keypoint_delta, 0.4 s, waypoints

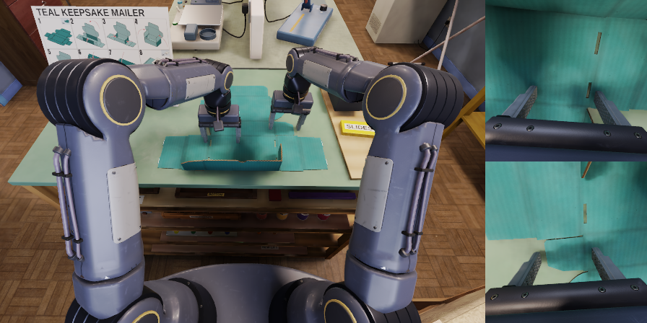R 137 556 540, -7 100 -1, -100 -7 0, 80. L -66 562 490, 0 100 0, -100 0 1, 91. Base. Head 0 54. Camera 576, 0 81 58, 100 0 0

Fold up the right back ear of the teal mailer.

R491508500500500501500499501 L501507500494499499503499499 B500500500
